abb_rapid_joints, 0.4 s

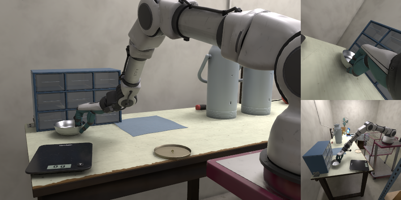R joints 79 69 -10 70 112 43 -130, 481 -911 27, 30 -29 -91, 66 -62 42, 0, tips 15 37 124, 20 51 126, 4 51 123, -13 54 122. Camera 684 160 326, -42 -89 -17, -91 42 0
MoveAbsJ [79.4,68.6,-10.0,69.5,112.1,43.0,-130.4], vmax, fine, tool0;
g_MoveTo 0.0;
Set_thumb [15.4,37.2,123.9];
Set_index [20.3,51.1,125.8];
Set_middle [4.1,50.8,123.4];
Set_ring [-12.7,53.7,122.0];

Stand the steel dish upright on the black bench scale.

MoveAbsJ [79.2,66.2,-9.9,73.4,113.4,43.4,-132.6], vmax, fine, tool0;
Set_thumb [17.2,59.2,115.2];
Set_index [19.5,38.8,119.7];
Set_middle [4.1,47.0,121.9];
Set_ring [-11.8,49.6,119.9];
